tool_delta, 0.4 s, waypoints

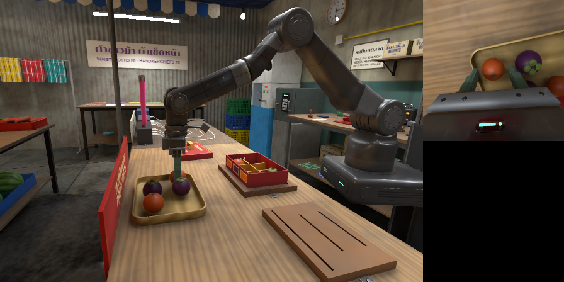R -103 267 682, 0 100 0, 15 0 -99, 63. Base. Camera 316, 0 24 97, 100 -1 0

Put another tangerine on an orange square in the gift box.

R500500500499500499498 B500500500
